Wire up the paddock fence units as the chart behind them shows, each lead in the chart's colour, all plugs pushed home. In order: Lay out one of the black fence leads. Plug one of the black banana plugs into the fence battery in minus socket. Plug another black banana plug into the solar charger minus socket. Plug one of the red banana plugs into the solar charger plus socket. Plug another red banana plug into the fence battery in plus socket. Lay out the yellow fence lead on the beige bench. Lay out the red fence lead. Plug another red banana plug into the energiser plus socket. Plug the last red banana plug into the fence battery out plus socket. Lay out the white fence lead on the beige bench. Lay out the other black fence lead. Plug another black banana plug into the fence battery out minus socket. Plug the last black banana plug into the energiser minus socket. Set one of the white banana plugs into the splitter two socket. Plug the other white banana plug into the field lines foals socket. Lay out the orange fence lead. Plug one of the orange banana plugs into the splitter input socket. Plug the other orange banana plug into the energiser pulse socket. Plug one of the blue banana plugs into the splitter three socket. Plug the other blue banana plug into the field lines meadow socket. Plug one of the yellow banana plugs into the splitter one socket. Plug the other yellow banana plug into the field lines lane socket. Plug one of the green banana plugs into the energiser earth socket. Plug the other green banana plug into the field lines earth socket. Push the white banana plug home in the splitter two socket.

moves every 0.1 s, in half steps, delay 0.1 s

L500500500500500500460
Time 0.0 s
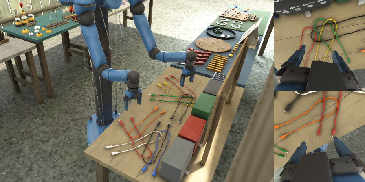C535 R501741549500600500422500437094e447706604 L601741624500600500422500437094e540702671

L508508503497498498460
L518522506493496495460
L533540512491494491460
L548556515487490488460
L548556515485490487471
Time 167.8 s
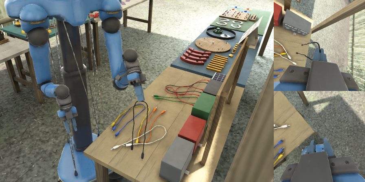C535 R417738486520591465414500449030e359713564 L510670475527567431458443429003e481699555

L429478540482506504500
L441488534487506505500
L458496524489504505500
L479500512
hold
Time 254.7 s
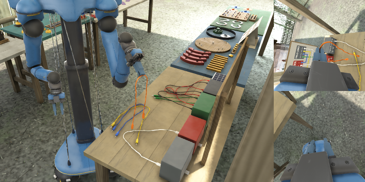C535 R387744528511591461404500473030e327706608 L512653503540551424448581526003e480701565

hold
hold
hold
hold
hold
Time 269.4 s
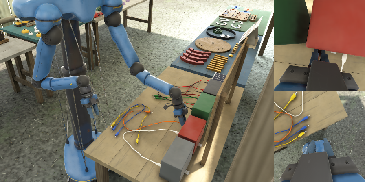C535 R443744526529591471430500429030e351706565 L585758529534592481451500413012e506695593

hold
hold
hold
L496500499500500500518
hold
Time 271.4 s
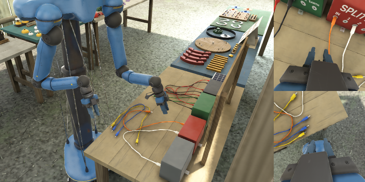C535 R444744526529591471430500429030e352706565 L555750551538592487468500405030e481712614

L410516571500486500500
L412518568500486500500
L426516558500488500500
L443512545500490500500
L468508524
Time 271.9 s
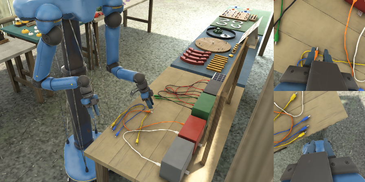C535 R443744526529591471430500429030e352706565 L531754570540591492481499402030e460715637

hold
hold
hold
hold
L499498502
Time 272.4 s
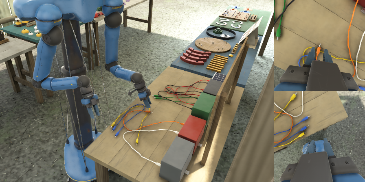C535 R444744526529591472430500429030e352706565 L530755570540591492482499402030e459714638

L497508500501502498489
L496526499503506500500
L496540499502508501500
L498542499500508500500
L498538499500506500500
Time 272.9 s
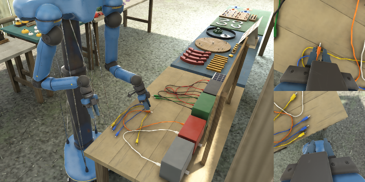C535 R443744526529591471430500429030e352706565 L529761570540591491477501403019e458714639

L497530500
L499524502
L500522500
L501518498500500500481
hold
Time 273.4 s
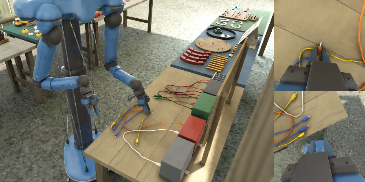C535 R443744526529591471430500429030e352706565 L529769570539591491476501403019e458714640

hold
L500502500
L499502502500500500500
hold
hold
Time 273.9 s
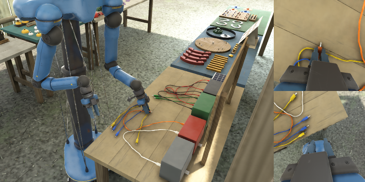C535 R443744526529591471430500429030e352706565 L529769570540591490476500403012e458714640

hold
L502478501502502501500
L504454501502504501500
L516432499499506502500
L534424497500508503500
L568444494500510503500
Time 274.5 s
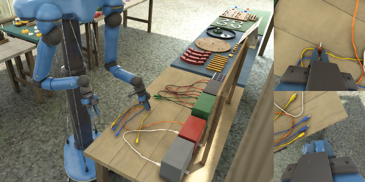C535 R444744526529591471430500429030e352706565 L531758570538592489472500404012e459715637

L596472493502510501500
L612490492503510502500
L616498492502510504500
L616500492500512503500
L616500492500512500500
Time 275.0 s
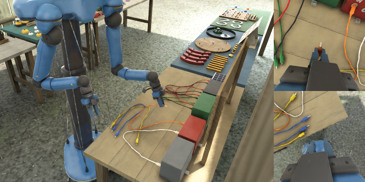C535 R444744526529591471430500429030e352706565 L559753568534593486462500407012e478714621

L613500493502510501500
L612504492500510503500
L601514486500510503500
L584524482500508500500
L560530481500506500500
